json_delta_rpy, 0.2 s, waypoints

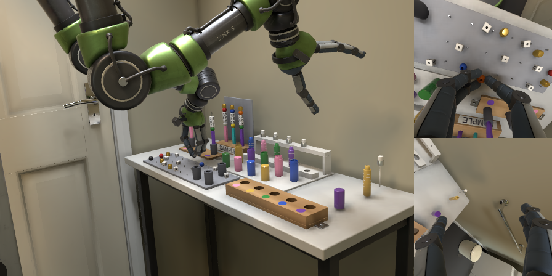R 579 -349 299, 78 -24 -58, 47 -39 79, 126, tips 0 -75 146, 12 74 147, -12 74 147. L 541 176 50, 0 2 -100, -19 98 2, 5, tips 0 11 145, 12 -11 147, -12 -11 146. Base. Camera -174 -952 416, 55 80 -24, 81 -58 -7

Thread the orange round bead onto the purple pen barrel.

{"right": {"position": {"x": -0.5, "y": 0.1, "z": 0.3}, "index": {"index_x": 0.0, "index_y": -0.1, "index_z": 0.0}, "middle": {"middle_x": 0.0, "middle_y": -0.1, "middle_z": 0.0}}, "left": {"position": {"x": 25.6, "y": 10.3, "z": 55.4}, "rotation": {"roll": -0.2, "pitch": 0.5, "yaw": -0.5}, "grip": 0.00, "thumb": {"thumb_x": 0.0, "thumb_y": -3.3, "thumb_z": -1.4}, "index": {"index_x": 0.0, "index_y": 2.5, "index_z": -1.0}, "middle": {"middle_x": 0.0, "middle_y": 2.2, "middle_z": -0.8}}, "base": {"forward": 0.0, "left": 0.1, "turn_left": 0.0}}
